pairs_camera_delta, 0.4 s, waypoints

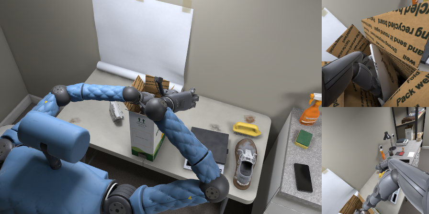R 63 -56 1164, -14 -27 95, 99 5 16, 96, tips 17 -13 122, 29 106 124, 6 107 125, -18 107 121. L -66 18 1538, -3 66 75, -56 61 -56, 93, tips 17 7 124, 28 -96 127, 6 -108 121, -17 -100 121. Camera 1478, 3 -66 -75

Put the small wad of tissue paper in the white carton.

R: position x=+0 y=+0 z=+0 rotation rx=+0.0 ry=+0.1 rz=+0.0 | L: position x=+1 y=-26 z=-30 rotation rx=+0.0 ry=+0.0 rz=+0.1 grip=-55 thumb thumb_x=+2 thumb_y=-44 thumb_z=+1 index index_x=-1 index_y=+19 index_z=+2 middle middle_x=+0 middle_y=+21 middle_z=+3 ring ring_x=+0 ring_y=+4 ring_z=+0
